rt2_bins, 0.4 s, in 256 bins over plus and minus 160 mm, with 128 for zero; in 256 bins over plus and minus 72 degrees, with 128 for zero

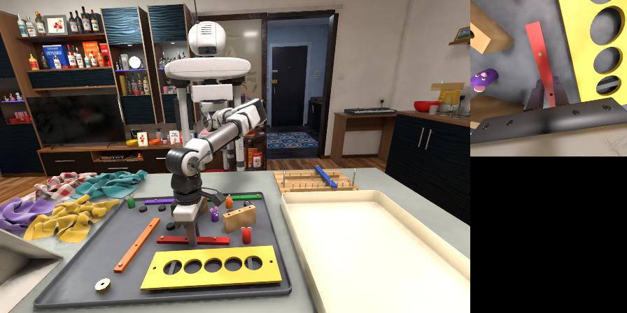R 834 -160 17, 0 1 -100, 95 -31 0, 19. Base. Camera 1324 -146 411, -92 21 -33, 23 97 -4

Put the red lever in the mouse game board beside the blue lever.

0 128 128 146 128 128 128 255 128 128 128
